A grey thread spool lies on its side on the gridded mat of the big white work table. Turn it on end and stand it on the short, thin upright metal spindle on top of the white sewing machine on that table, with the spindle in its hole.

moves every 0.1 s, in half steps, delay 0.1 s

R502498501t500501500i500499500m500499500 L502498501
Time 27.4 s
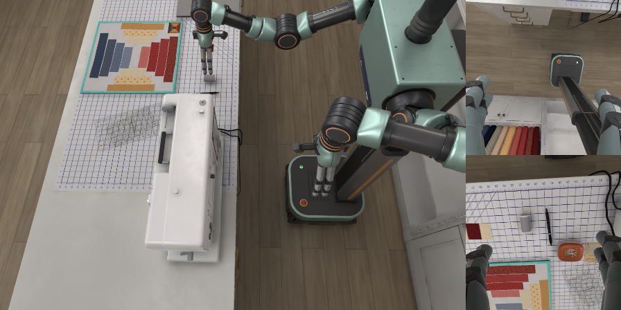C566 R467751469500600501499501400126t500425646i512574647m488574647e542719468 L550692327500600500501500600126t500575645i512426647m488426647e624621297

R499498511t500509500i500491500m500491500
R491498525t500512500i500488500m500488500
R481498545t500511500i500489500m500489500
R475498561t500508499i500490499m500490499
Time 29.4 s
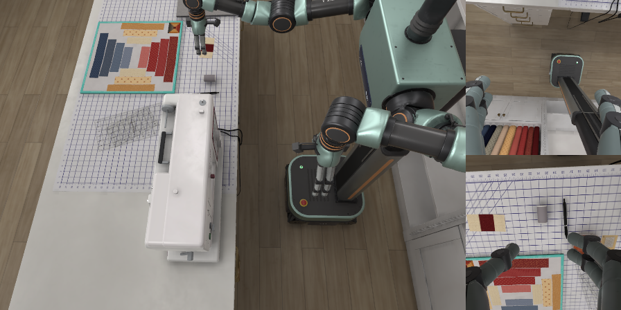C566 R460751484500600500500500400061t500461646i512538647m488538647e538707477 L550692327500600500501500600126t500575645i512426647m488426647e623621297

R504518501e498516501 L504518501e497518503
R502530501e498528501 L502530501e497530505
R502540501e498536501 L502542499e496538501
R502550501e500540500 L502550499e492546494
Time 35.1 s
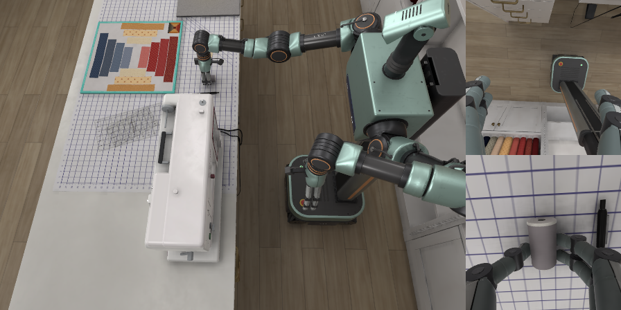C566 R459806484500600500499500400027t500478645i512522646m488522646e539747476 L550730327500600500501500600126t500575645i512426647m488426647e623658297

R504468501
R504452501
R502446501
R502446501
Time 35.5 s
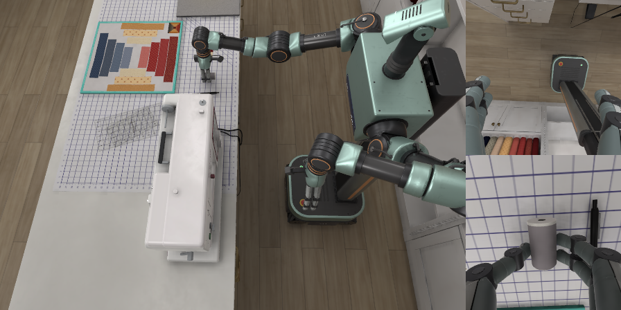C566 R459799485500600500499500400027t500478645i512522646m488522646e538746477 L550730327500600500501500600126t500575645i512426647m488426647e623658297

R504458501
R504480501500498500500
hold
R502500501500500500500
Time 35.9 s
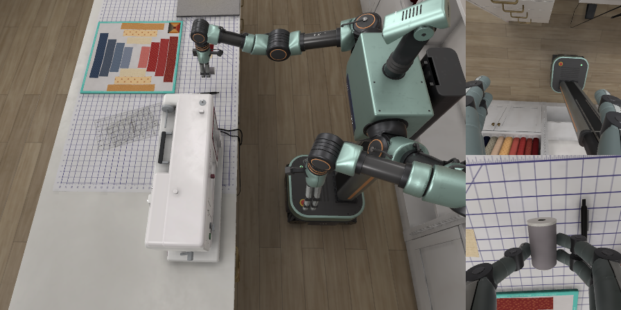C566 R459792485500600500499500400027t500478645i512522646m488522646e538745477 L551730327500600500501500600126t500575645i512426647m488426647e623658297

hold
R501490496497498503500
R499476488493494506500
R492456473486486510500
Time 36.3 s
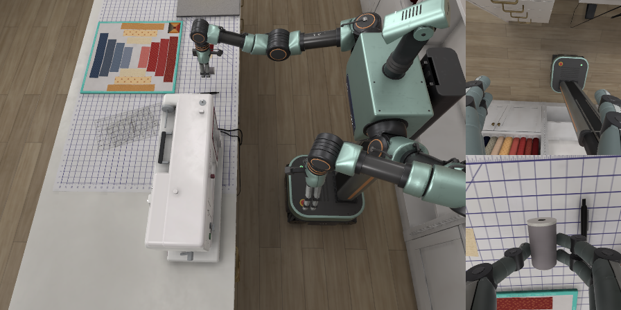C566 R459792484499600499500499400027t500478645i512522646m488522646e538745477 L550730327500600500501500600126t500575645i512426647m488426647e623658297

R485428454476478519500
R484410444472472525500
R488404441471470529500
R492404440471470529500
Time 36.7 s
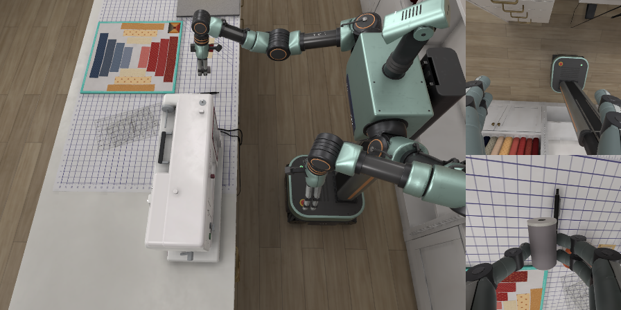C566 R455775473486597480519483403008t500489641i512514644m488514644e538745478 L550730327500600500501500600126t500575645i512426647m488426647e623658297

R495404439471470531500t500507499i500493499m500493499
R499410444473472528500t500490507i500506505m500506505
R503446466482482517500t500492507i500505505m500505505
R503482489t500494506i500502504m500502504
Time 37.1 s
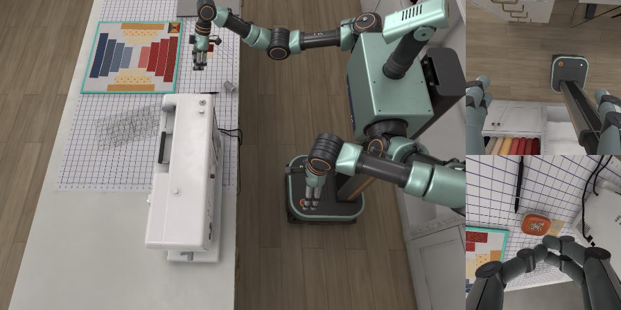C566 R454757461473587459542472413000t500495640i512508643m488508643e538745478 L551730327500600500501500600126t500575645i512426647m488426647e623658297

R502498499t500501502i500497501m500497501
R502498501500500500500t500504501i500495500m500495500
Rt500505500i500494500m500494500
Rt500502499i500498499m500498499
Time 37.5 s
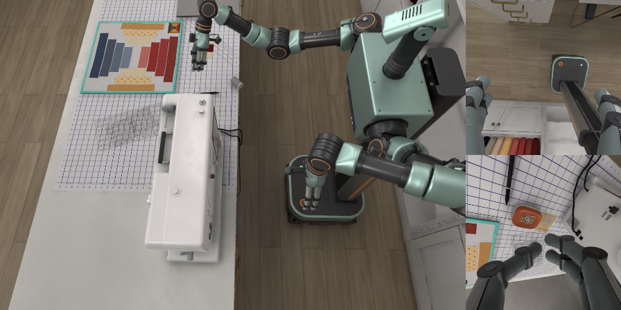C566 R454755459472585456545471415000t500491646i512508647m488508647e538745478 L550730327500600500501500600126t500575645i512426647m488426647e623658297

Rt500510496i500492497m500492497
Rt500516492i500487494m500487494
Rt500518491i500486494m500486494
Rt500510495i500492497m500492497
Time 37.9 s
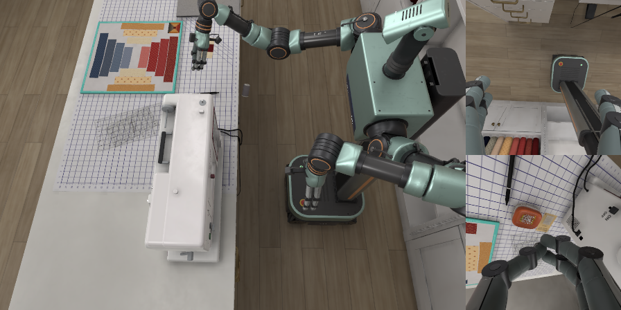C566 R454755459472586456545471415000t500497644i512503645m488503645e538745478 L551730327500600500501500600126t500575645i512426647m488426647e623658297

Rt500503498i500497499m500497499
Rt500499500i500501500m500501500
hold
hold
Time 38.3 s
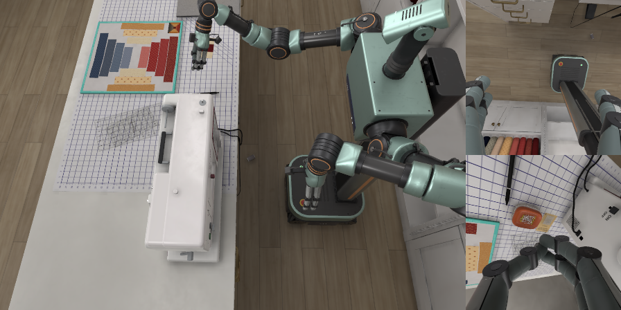C566 R454755459472586456545471415000t500496644i512504646m488504646e538745478 L550730327500600500501500600126t500575645i512426647m488426647e623658297

hold
R511510503499500502500t500498500i500501500m500502500
R524524506499500504500t500486502i500514502m500514502
R548548509498502509500t500474502i500523502m500523502
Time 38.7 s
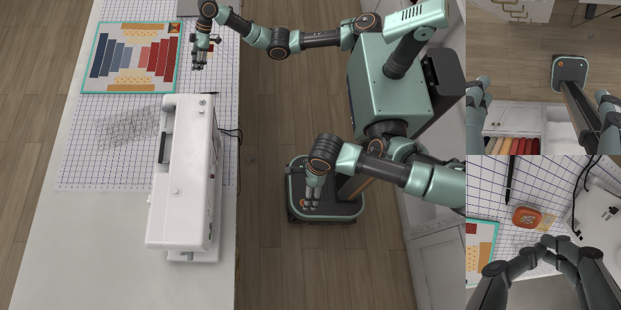C566 R454756459472585456545471415000t500495644i512505646m488505646e539747479 L550730327500600500501500600126t500575645i512426647m488426647e623658297

R570564514499502511500t500471501i500527501m500527501
R589572515500502508500t500476499i500524499m500524499
R597568512504502507500t500486499
R605566510505500505500
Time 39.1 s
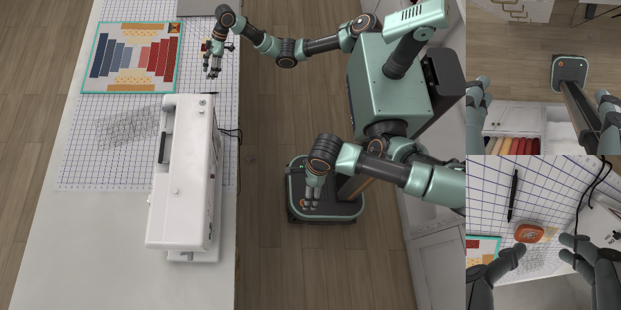C566 R468768462465583457545474415047t500466646i512530647m488531647e551767484 L550730327500600500501500600126t500575645i512426647m488426647e623658297

R604562508506500500500
R607564510510500497500m500501500
R604562508512498497500
R602566509512498492500
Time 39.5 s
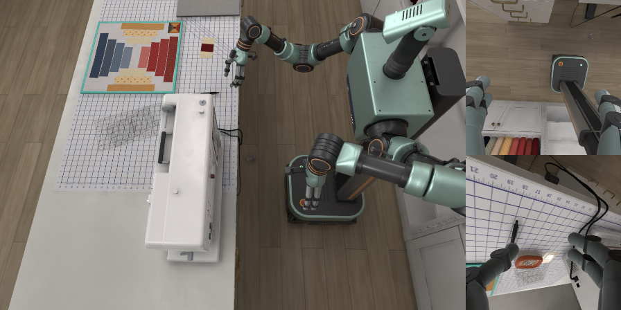C566 R493785464463585463545482413062t500460645i512539646m488539646e578787493 L551730327500600500501500600126t500575645i512426647m488426647e623658297

R594572511514500490500
R582588512513500488500
R564598515513500486500
R542606517512500484500
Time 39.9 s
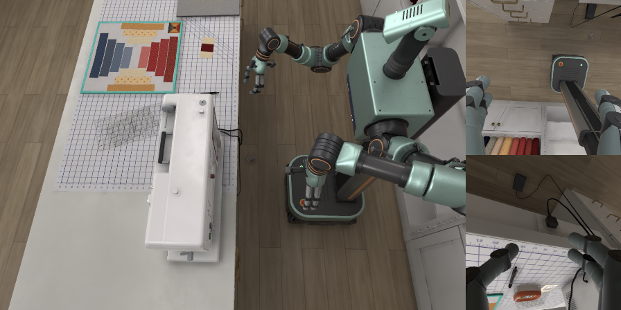C566 R513803467470591472544487411062t500460645i512539646m488539646e598793495 L551730327500600500501500600126t500575645i512426647m488426647e623658297

R528616517512500484500
R515618517511500487500
R509618516511500489500
R505620517512500490500
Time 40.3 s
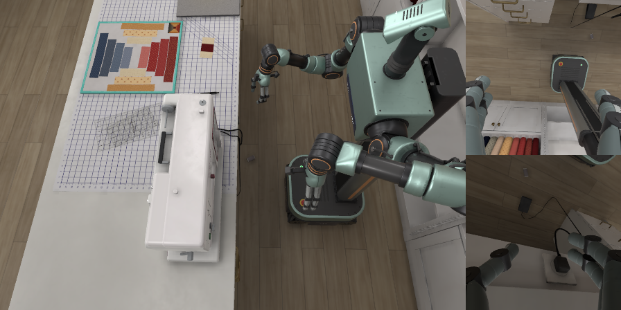C566 R518825470479595479543490410062t500460645i512539646m488539646e604796489 L550730327500600500501500600126t500575645i512426647m488426647e623658297

R502618516512500490500
R500618516512498490500
R500616515514498492500
R501606512513498494500
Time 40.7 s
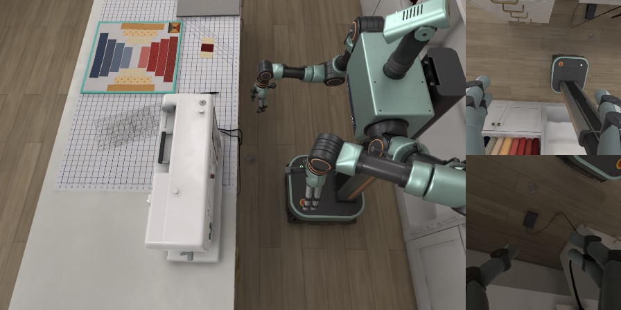C566 R518855474488599488543494410062t500460645i512539646m488539646e604798479 L551730327500600500501500600126t500575645i512426647m488426647e623658297

R501588510511500495500
R502562508509500495500
R501536504506500498500
R501516504
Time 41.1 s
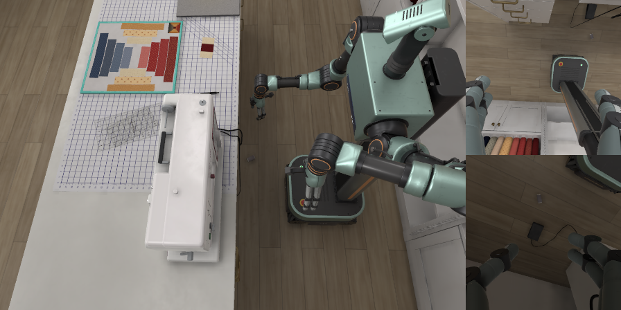C566 R518872476493600495544499410062t500460645i512539646m488539646e600798476 L550730327500600500501500600126t500575645i512426647m488426647e623658297

hold
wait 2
R502498499
hold
R500498500
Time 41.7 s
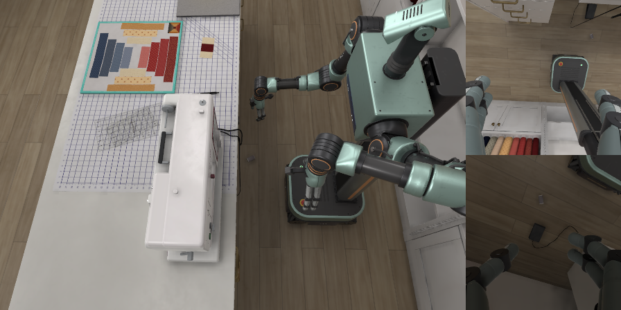C566 R518874477492600496544500410062t500460645i512539646m488539646e600798476 L551730327500600500501500600126t500575645i512426647m488426647e623658297

hold
R500498500
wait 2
R500500500 L502500501
R500504500e498506499 L502504501e498506501
R502510501e500514500 L502510501e500512500
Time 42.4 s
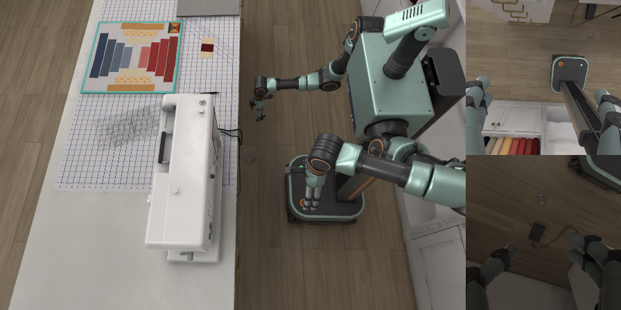C566 R518874476492600496544500410062t500460645i512539646m488539646e600798476 L551730327500600500501500600126t500575645i512426647m488426647e623658297

R502518501e500520500 L502518501e500520500
R502524501e500526500 L502524501e501526502
R500530500e499532498 L502530501e501532502
R500536500e499538498 L502534499e501538502
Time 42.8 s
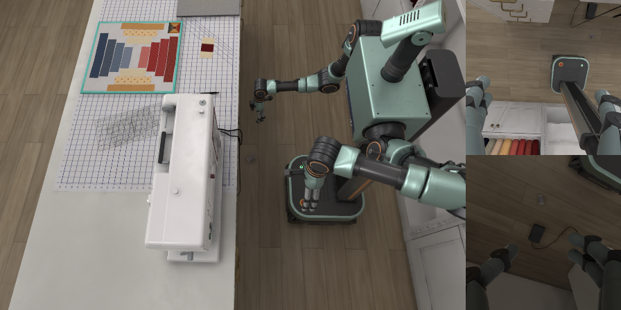C566 R518880477492600496544500410062t500460645i512539646m488539646e600804476 L551736327500600500501500600126t500575645i512426647m488426647e623664297

R500540500e499540498 L502540499e498542499
R502546499e498540499 L502546501e496544495
R502548499e498540499 L504550501e496546493
R501546502e498542499 L504546501e496544495
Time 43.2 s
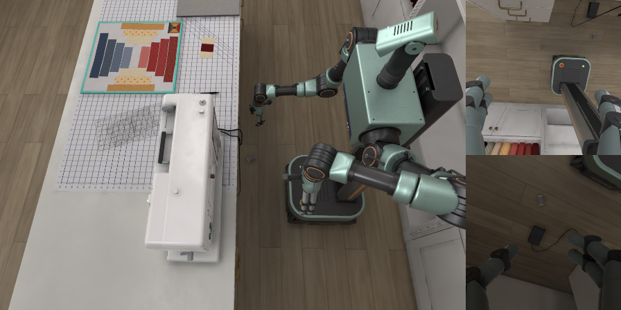C566 R518889476492600496544500410062t500460645i512539646m488539646e600810475 L550745327500600500501500600126t500575645i512426647m488426647e623671296

R501538502e500540500 L502538501e500540500
R502536501e500540500 L502536501e501538502
R502538501e499540498 L502536501e499538502
R502540499e499540498 L502538501e498540501
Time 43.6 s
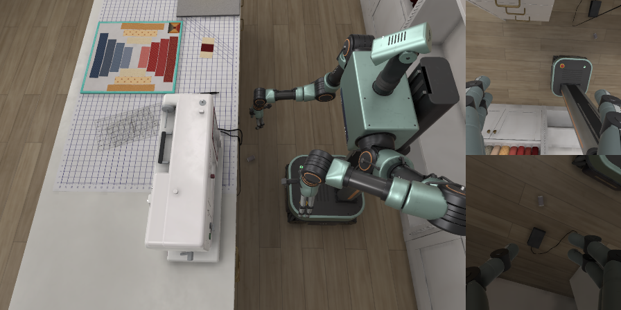C566 R518898476492600496544500410062t500460645i512539646m488539646e600819475 L551754327500600500501500600126t500575645i512426647m488426647e622681296

R500538500e499540498 L502538499e499538502
R500538500e500540500 L502538499e498540501
R501536502e500540500 L502536501e501538502
R502540501e500542500 L502540501e500540500
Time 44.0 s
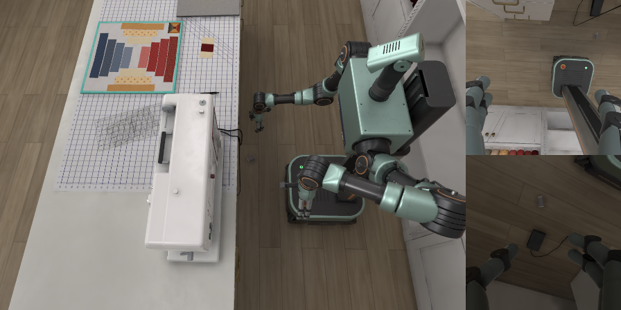C566 R518907476492600496544500410062t500460645i512539646m488539646e599828475 L551763327500600500501500600126t500575645i512426647m488426647e622689296

R502538499e499542498 L502538501e501540502
R502542499e499542498 L502540501e498542501
R500540500e499540498 L502540499e498540501
R501538502e500540500 L502538501e498540501
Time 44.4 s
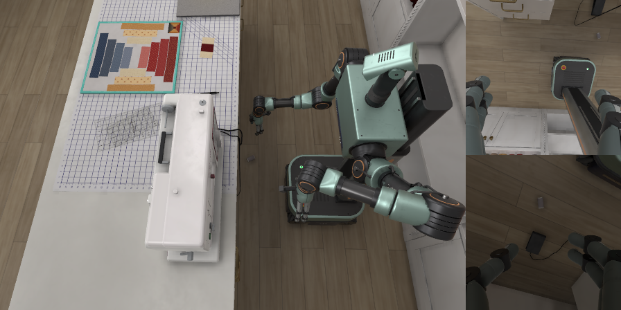C566 R518916476492600496544500410062t500460645i512539646m488539646e600837475 L551772327500600500501500600126t500575645i512426647m488426647e622698296

R500536500e500540500 L502538501e501538502
R502538501e500542500 L502538501e501540502
R502542499e499542498 L502540501e498542501
R502542499e499542498 L502540499e498542501
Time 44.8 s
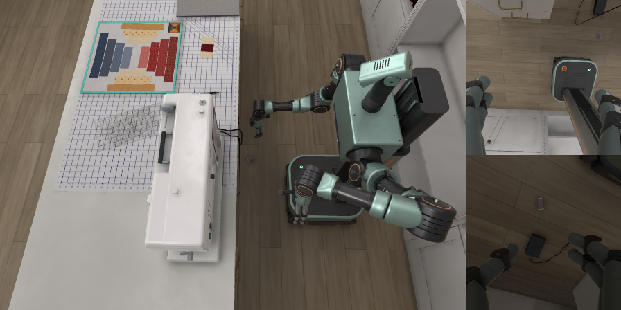C566 R518926476492600496544500410062t500460645i512539646m488539646e600849475 L551782327500600500501500600126t500575645i512426647m488426647e622710296

R500538500e499542498 L502540499e500540500
R501540502e500542500 L502542501e498542501
R501540502e500542500 L502540501e500540500
R500540500e499540498 L502538501e500540500
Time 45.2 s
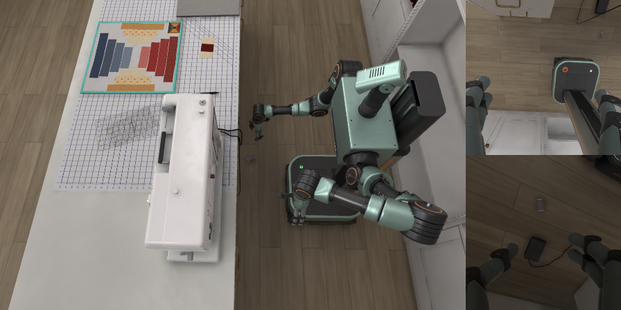C566 R518935477492600496544500410062t500460645i512539646m488539646e599858475 L551792327500600500501500600126t500575645i512426647m488426647e622719296

R502540499e499540498 L502538501e500540500
R502536499e500540500 L502536499e501538502
R500538500e500540500 L502538499e498540501
R501542502e498542501 L502542501e498542501
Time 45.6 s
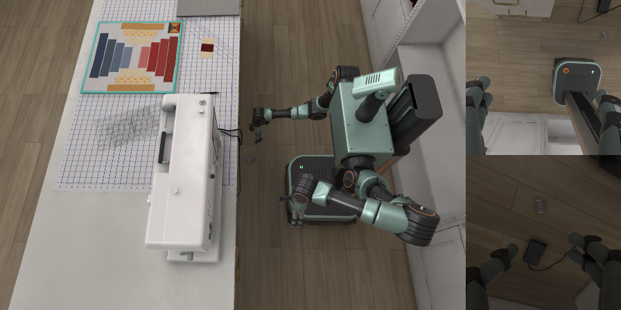C566 R518944476492600496544500410062t500460645i512539646m488539646e599867475 L551800327500600500501500600126t500575645i512426647m488426647e622728296

R501540502e500542500 L502540501e498540501
R500538500e500540500 L502538501e501540502
R502538499e499540498 L502536501e501538502
R502538499e499540498 L502538499e498538501
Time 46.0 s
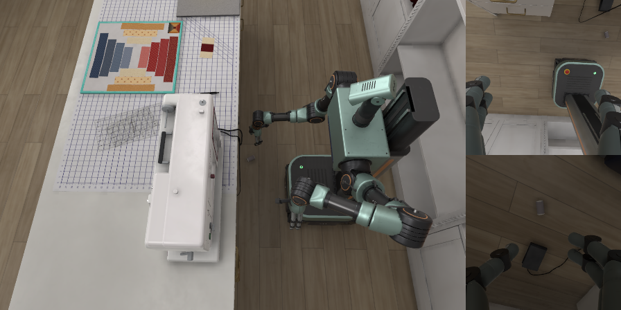C566 R518952476492600496544500410062t500460645i512539646m488539646e599873475 L551808327500600500501500600126t500575645i512426647m488426647e622735296

R502540499e499540498 L502540499e498540499
R500540500e500540500 L502540499e498540501
R500538500e500540500 L501538502e499538502
R501536502e500542500 L502538501e501538502
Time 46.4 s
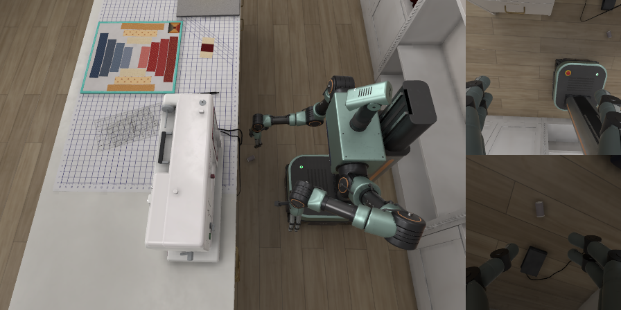C566 R518962476492600496544500410062t500460645i512539646m488539646e599884475 L551818327500600500501500600126t500575645i512426647m488426647e622746296

R501536502e500540500 L502536501e501540502
R500536500e500540500 L502536499e501538502
R500534500e502542499 L502532499e502536506
R500528500e502540499 L502526501e503532512
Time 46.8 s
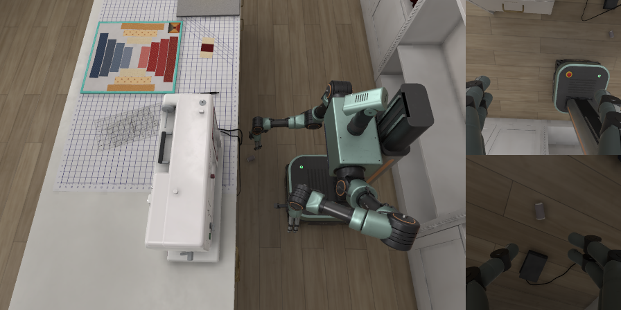C566 R518970476492600496544500410062t500460645i512539646m488539646e600891475 L551826327500600500501500600126t500575645i512426647m488426647e623752296

R502520501e502528499 L501518502e502522508
R502512501e500516500 L501512502e499514502
R500506500e499506498 L502508499
R500502500
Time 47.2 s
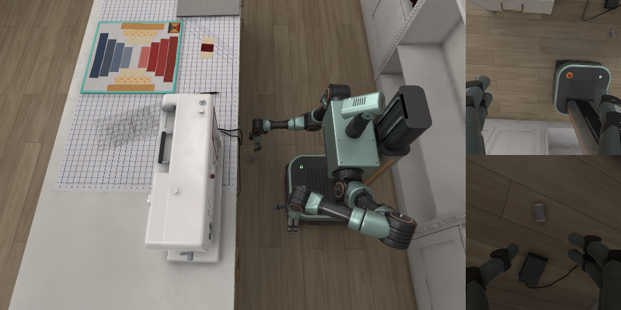C566 R518973477492600496544500410062t500460645i512539646m488539646e600898476 L551829327500600500501500600126t500575645i512426647m488426647e623757297

hold
hold
hold
R500506500e499508498 L502506501e499506502
R500518500e499518498 L502518501e499516502
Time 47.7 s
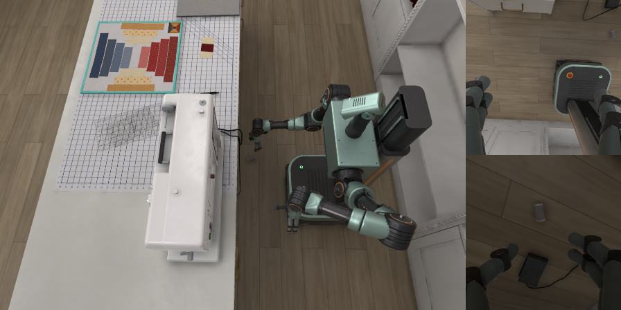C566 R518974477492600496544500410062t500460645i512539646m488539646e600898476 L551830327500600500501500600126t500575645i512426647m488426647e623758297

R500530500e499532498 L501530502e499530502
R500540500e499540498 L500540500e498540499
R500550500e498542499 L502548499e496548493
R500550500e498540499 L502550501e495548491
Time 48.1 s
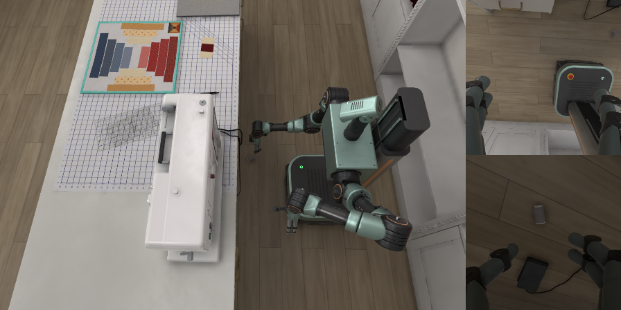C566 R518982477492600496544500410062t500460645i512539646m488539646e600904475 L551838327500600500501500600126t500575645i512426647m488426647e623764297

R502544499e499540498 L502546501e496544495
R502538499e500540500 L502538499e500540500
R500536500e500540500 L502534499e501538502
R501538502e500542500 L502538501e501540502
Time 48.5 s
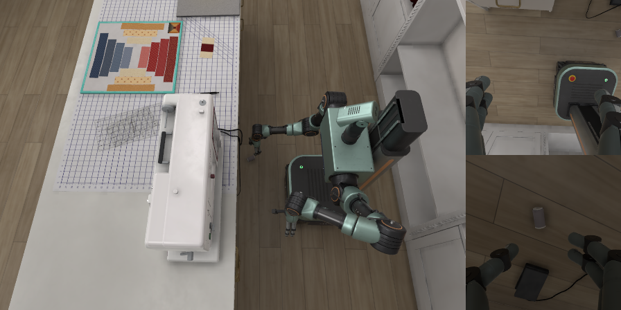C566 R518992476492600496544500410062t500460645i512539646m488539646e599913475 L551848327500600500501500600126t500575645i512426647m488426647e622774295

R500538500e500540500 L501538502e501540502
R500540500e499540498 L502538501e498540501
R500538500e499540498 L502536499e500538500
R500538500e500540500 L502538499e498540501
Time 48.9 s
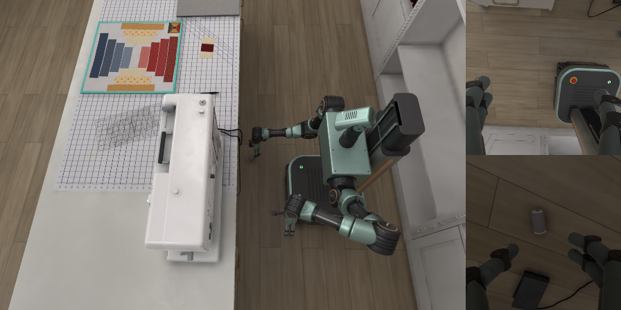C566 R518999476492600496544500410062t500460645i512539646m488539646e599924475 L551857327500600500501500600126t500575645i512426647m488426647e622785296

R502538499e500542500 L500540500e499540502
R502538499e500542500 L501540502e499540502
R501538502e500542500 L502538501e501540502
R501532502e502542499 L502530499e504536507
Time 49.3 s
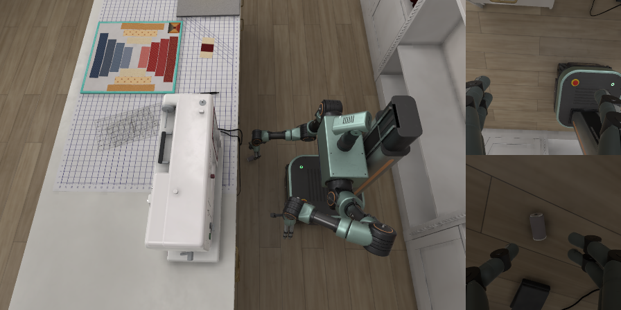C566 R518999476492600496544500410062t500460645i512539646m488539646e600933475 L551867327500600500501500600126t500575645i512426647m488426647e622794296

R500518500e502532499 L502518499e505524509
R500508500
hold
hold
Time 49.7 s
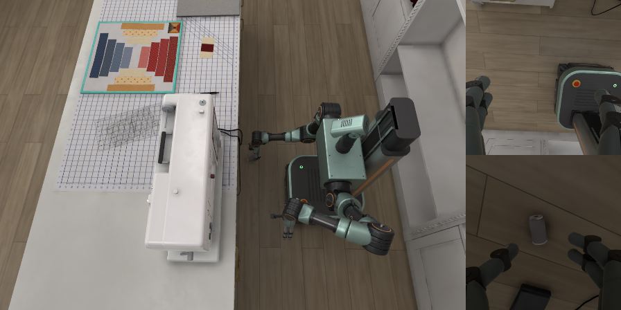C566 R518999477492600496544500410062t500460645i512539646m488539646e600937476 L551869327500600500501500600126t500575645i512426647m488426647e623797297

hold
hold
R497508503500498500500t500505500i500495500m500495500
R495520504500496500500
R491532507500496500500t500505500i500495500m500495500
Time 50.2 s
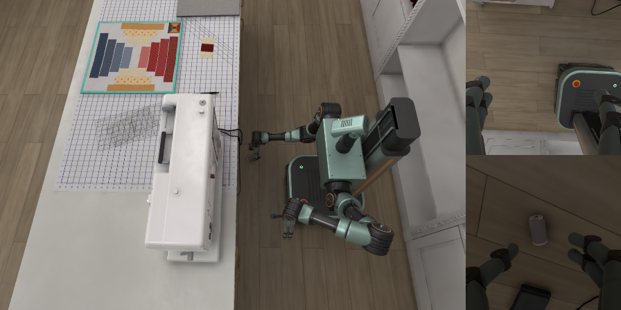C566 R518999477492600496544500410061t500461645i512538646m488538646e599937476 L551869327500600500501500600126t500575645i512426647m488426647e623797297

R492540508500496500500t500503500
R492544508501494502500t500509498i500493499m500493499
R495546505t500504500i500497500m500497500
R496546501500498500500t500499500i500500501m500500501
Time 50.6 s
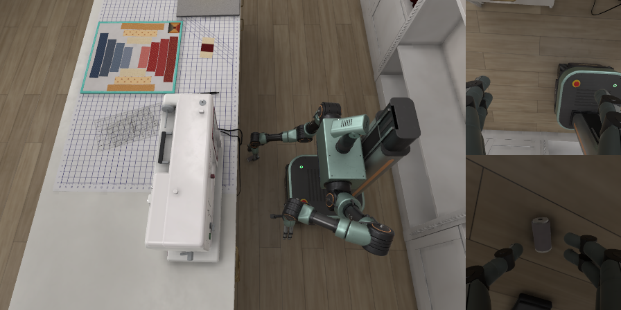C566 R516999478492600496548500412049t500467645i512533646m488533646e594936476 L551869327500600500501500600126t500575645i512426647m488426647e623797297

R498544501500498500500t500496501i500503501m500503501
R500538500m500502500
R502530499501498502500i500501500
R500520500
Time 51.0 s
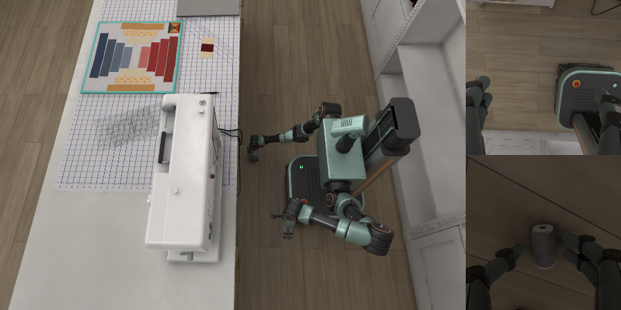C566 R516999479493600496549500413049t500467645i512533647m488533647e588934475 L551869327500600500501500600126t500575645i512426647m488426647e623797297

R500510500
R500504500500500500500
hold
hold
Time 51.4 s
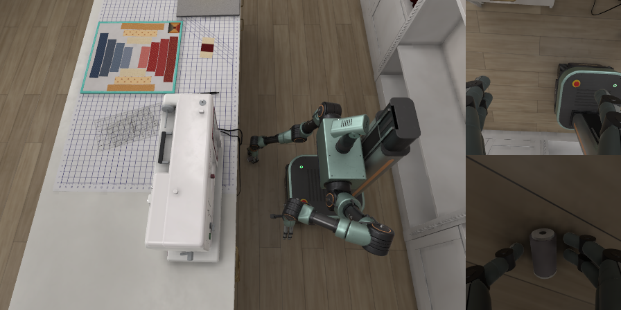C566 R516999479492600496550500413050t500466645i512533647m488533646e586933475 L551869327500600500501500600126t500575645i512426647m488426647e623797297

hold
Rt500505500i500495500m500495500
hold
Rt500505500i500494500m500495500
Rt500505500i500494500m500495500
Rt500505500i500494500m500495500
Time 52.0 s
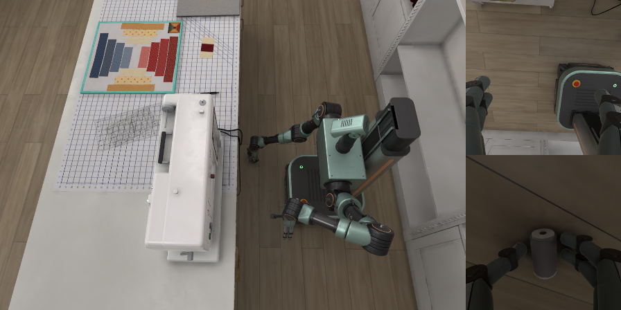C566 R516999479492600496550500413040t500471645i512528647m488528647e586933475 L551869327500600500501500600126t500575645i512426647m488426647e623797297

Rt500505500i500494500m500495500
Rt500505500i500494500m500495500
Rt500505500i500494500m500495500
Rt500499500i500500499m500499500
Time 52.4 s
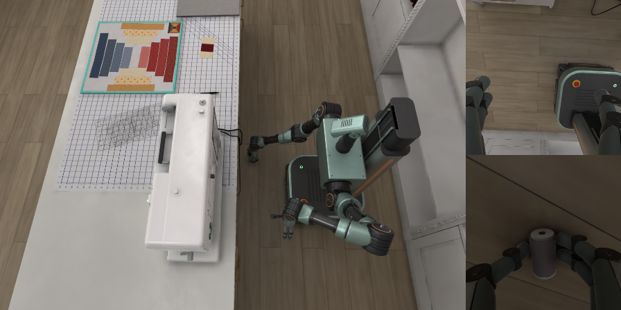C566 R516999479492600496550500413031t500475646i512523647m488524647e586933475 L551869327500600500501500600126t500575645i512426647m488426647e623797297

Rt500507498i500494498m500495499
Rt500515495i500488496m500490497
Rt500521492i500484495m500486495
R500494500
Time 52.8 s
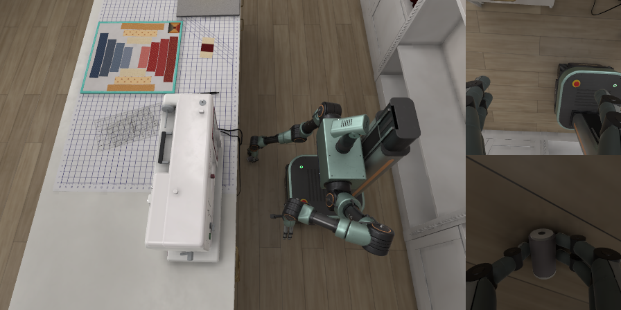C566 R516999479492600496550500413028t500477645i512521647m488522646e586933475 L551869327500600500501500600126t500575645i512426647m488426647e623797297

R500486500t500520492i500484495m500485495
R502472499
R502452499
R508434500
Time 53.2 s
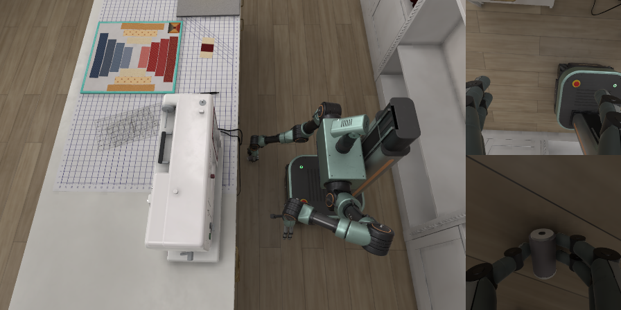C566 R516999479492600496550500413027t500477645i512521647m488522646e589934475 L551869327500600500501500600126t500575645i512426647m488426647e623797297

R515420500
R519418501
R519430501
R516452500
